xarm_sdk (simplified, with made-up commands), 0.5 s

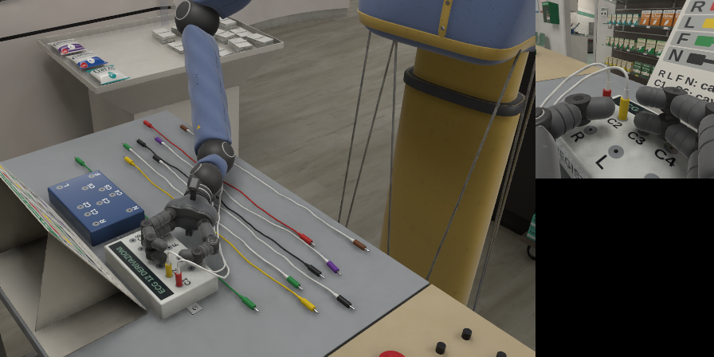R 812 -113 74, 85 53 -3, 53 -84 6, 20, tips 0 -22 159, 15 21 160, -15 21 160. Base. Camera 1382 606 836, -64 -55 -54, -67 75 3
arm.set_servo_cartesian([811.9, -112.9, 73.9, 117.1, -86.0, 95.2])
arm.set_gripper_position(113)
arm.move_thumb(0.0, -21.8, 158.6)
arm.move_index(15.2, 20.7, 160.2)
arm.move_middle(-15.2, 21.2, 160.1)
base.move(0.0, 0.0, 0.0)

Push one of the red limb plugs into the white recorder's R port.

arm.set_servo_cartesian([794.6, -123.6, 143.6, 166.9, -75.4, 46.6])
arm.set_gripper_position(81)
arm.move_thumb(0.0, -20.0, 159.2)
arm.move_index(15.2, 17.2, 159.1)
arm.move_middle(-15.2, 18.9, 159.6)
base.move(-0.1, 0.0, 0.0)
